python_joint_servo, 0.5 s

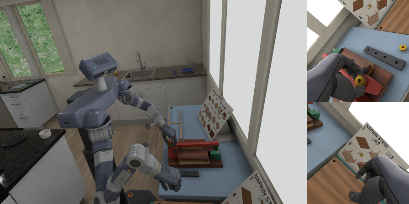R joints 73 45 -41 115 55 -105 -6, 414 -358 242, 0 0 -100, 99 17 0, 18, tips 15 24 125, 16 69 125, 7 44 74, -10 40 66, -22 39 59. L joints 41 46 -91 125 24 -87 47, 377 34 142, 0 -1 -100, -91 43 0, 18, tips 13 -32 124, 24 -66 125, 6 -65 125, -10 -40 64, -21 -39 57. Torso joints 658. Base. Camera 487 -847 887, -18 88 -43, 98 13 -13
right.servo_j([1.273, 0.791, -0.716, 2.009, 0.952, -1.831, -0.110])
right.gripper.move(0.018)
right.move_thumb(0.015, 0.024, 0.125)
right.move_index(0.016, 0.069, 0.125)
right.move_middle(0.007, 0.044, 0.074)
right.move_ring(-0.010, 0.040, 0.066)
right.move_little(-0.022, 0.039, 0.059)
left.servo_j([0.710, 0.811, -1.588, 2.179, 0.414, -1.523, 0.815])
left.gripper.move(0.018)
left.move_thumb(0.013, -0.032, 0.124)
left.move_index(0.024, -0.066, 0.125)
left.move_middle(0.006, -0.065, 0.125)
left.move_ring(-0.010, -0.040, 0.064)
left.move_little(-0.021, -0.039, 0.057)
torso.move(0.658)
base.move(0.000, 0.000, 0.000)

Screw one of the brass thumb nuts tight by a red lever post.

right.servo_j([1.275, 0.788, -0.717, 2.008, 0.951, -1.829, -0.114])
right.move_thumb(0.015, 0.023, 0.125)
right.move_little(-0.021, 0.039, 0.059)
left.servo_j([0.841, 1.003, -1.588, 2.045, 1.008, -1.165, 0.063])
left.gripper.move(0.003)
left.move_thumb(0.015, -0.044, 0.121)
left.move_index(0.023, -0.060, 0.124)
left.move_middle(0.006, -0.060, 0.124)
left.move_ring(-0.010, -0.040, 0.058)
left.move_little(-0.021, -0.040, 0.053)
